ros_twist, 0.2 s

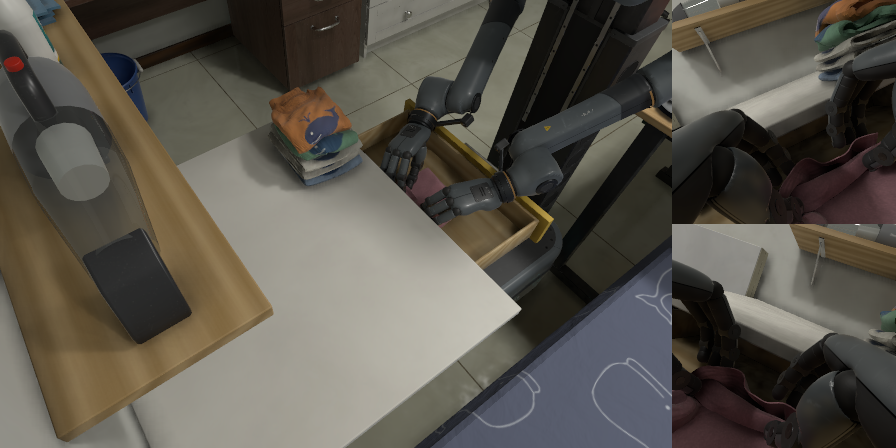R 363 -32 689, 38 38 -84, 89 10 45, 21, tips 17 28 123, 25 65 124, 6 67 125, -14 65 121. L 360 58 690, 37 -38 -85, -89 11 -44, 21, tips 17 -28 123, 25 -66 125, 6 -65 124, -14 -66 121. Base. Camera 879 423 1496, -34 -47 -82, -81 58 0

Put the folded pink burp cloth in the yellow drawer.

right_twist: {linear: {x: -0.012, y: 0.000, z: 0.039}, angular: {x: -0.02, y: -0.23, z: 0.03}}
right_gripper: {position: 0.027}
right_thumb: {thumb_x: 0.000, thumb_y: -0.005, thumb_z: 0.000}
right_index: {index_x: -0.002, index_y: 0.007, index_z: 0.003}
right_middle: {middle_x: 0.000, middle_y: 0.006, middle_z: 0.002}
right_ring: {ring_x: 0.000, ring_y: 0.006, ring_z: 0.000}
left_twist: {linear: {x: -0.011, y: 0.000, z: 0.038}, angular: {x: -0.03, y: -0.22, z: 0.00}}
left_gripper: {position: 0.024}
left_thumb: {thumb_x: 0.000, thumb_y: 0.005, thumb_z: 0.000}
left_index: {index_x: 0.000, index_y: 0.000, index_z: 0.000}
left_middle: {middle_x: 0.000, middle_y: -0.006, middle_z: 0.000}
left_ring: {ring_x: 0.000, ring_y: -0.005, ring_z: 0.000}
cmd_vel: {linear: {x: 0.000, y: 0.000}, angular: {z: 0.00}}
